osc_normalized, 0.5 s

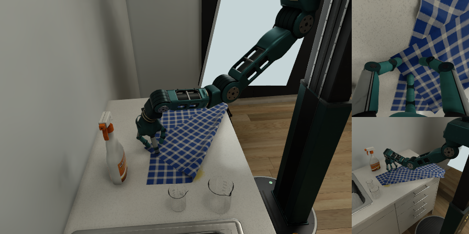R 628 137 20, -11 -10 -99, -95 31 7, 45, tips 0 -31 152, 27 15 153, -27 15 153. Camera 548 928 688, -1 -83 -56, -100 5 -5

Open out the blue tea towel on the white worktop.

[0.004, 0.000, -0.010, 0.000, 0.000, 0.000, 0.44, 0.000, 0.018, 0.002, -0.017, -0.015, 0.000, 0.017, -0.009, -0.004]
